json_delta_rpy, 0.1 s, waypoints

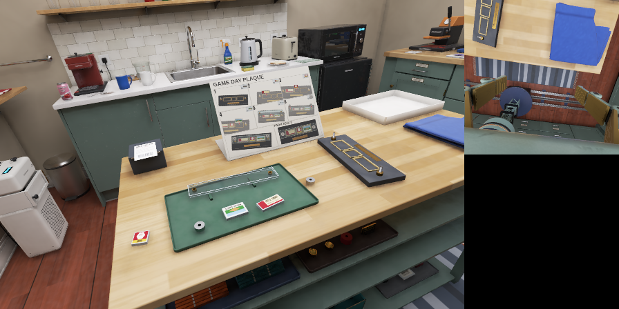R 610 -304 282, 0 0 -100, 0 -100 0, 176. Camera 331 615 464, 83 -26 -50, -34 -94 -9

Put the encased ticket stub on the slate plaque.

{"arm": {"grip": 0.77}}
